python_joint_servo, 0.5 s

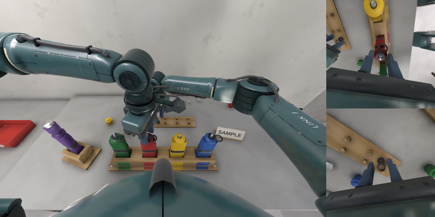R joints 82 6 -94 71 -96 83 20, 493 22 49, -1 -1 -100, -72 69 0, 33. L joints 106 26 -94 125 104 -84 -13, 307 48 188, 0 -1 -100, -94 35 0, 32. Torso joints 348. Base. Head 0 45. Camera 110 0 498, 71 0 -71, 0 -100 0
right.servo_j([1.430, 0.101, -1.648, 1.247, -1.671, 1.450, 0.352])
right.gripper.move(0.033)
left.servo_j([1.847, 0.458, -1.640, 2.177, 1.807, -1.468, -0.226])
left.gripper.move(0.032)
torso.move(0.348)
base.move(0.000, 0.000, 0.000)
head.move(-0.001, 0.786)

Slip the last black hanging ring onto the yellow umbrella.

right.servo_j([1.387, 0.069, -1.683, 1.186, -1.695, 1.417, 0.229])
right.gripper.move(0.000)
left.servo_j([1.887, 0.481, -1.587, 2.169, 1.877, -1.514, -0.248])
left.gripper.move(0.038)
